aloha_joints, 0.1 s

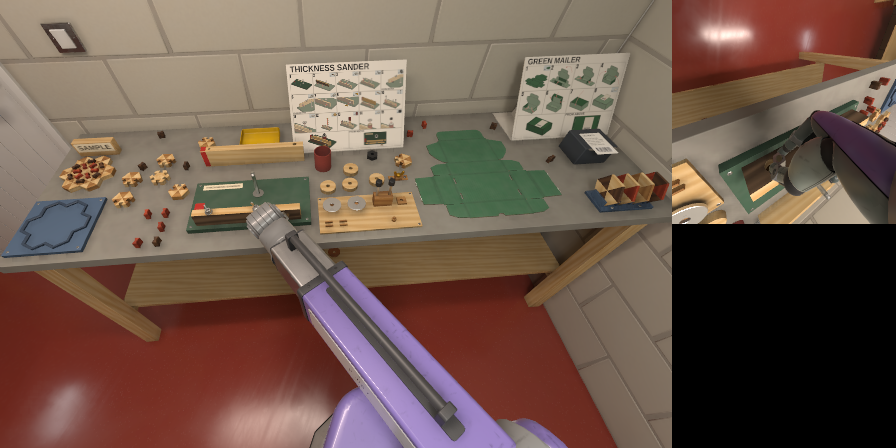R joints -57 84 94 -16 -48 -84, 497 533 66, 87 -6 -50, -32 69 -64, 0, tips 18 35 122, 17 61 122, 7 32 70, -8 28 65, -17 31 56. Torso joints 649. Base. Camera 26 198 780, 57 20 -80, 33 -94 0
[-0.987, 1.463, 0.094, -0.286, -0.840, -1.457, 0.00, 0.018, 0.035, 0.122, 0.017, 0.061, 0.122, 0.007, 0.032, 0.070, -0.008, 0.028, 0.065, -0.017, 0.031, 0.056, 0.649, 0.000, 0.000, 0.000]

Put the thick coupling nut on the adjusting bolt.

[-0.984, 1.452, 0.093, -0.294, -0.824, -1.454, 0.00, 0.020, 0.052, 0.115, 0.019, 0.044, 0.117, 0.007, 0.032, 0.070, -0.008, 0.028, 0.063, -0.016, 0.031, 0.057, 0.649, 0.000, 0.000, 0.000]
